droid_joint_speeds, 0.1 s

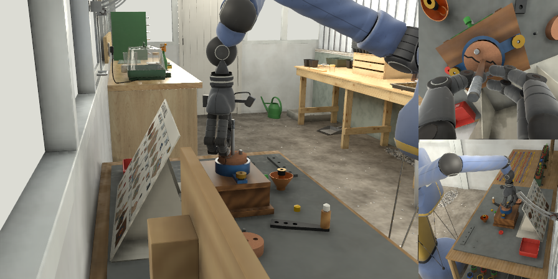R joints 120 22 -123 96 -67 25 108, 812 -97 157, -1 0 -100, 61 79 0, 1, tips 0 -14 158, 15 10 160, -15 8 159. Torso joints 592. Base. Camera 1203 888 487, -33 -91 -27, -94 34 -1

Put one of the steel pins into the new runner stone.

[0.26, -0.03, 0.01, -0.05, -0.11, 0.26, -0.07, 1.00, 0.000, 0.000, 0.000, 0.000, 0.000, 0.000, 0.000, 0.000, 0.000, 0.001, 0.000, 0.000, 0.00]
